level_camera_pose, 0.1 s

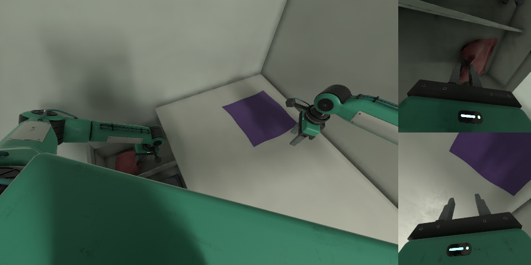R 382 566 341, -6 100 -3, 36 5 93, 50. L -314 802 351, -56 81 -18, -74 -59 -32, 20. Base. Head 14 57. Camera 1481, 0 84 54, 100 0 0
R595641335494600497536505593050 L422701338444581482426441468020 B500500500 E500500

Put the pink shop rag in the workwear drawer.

R596641335494600497536505593050 L424698339450586485421448466020
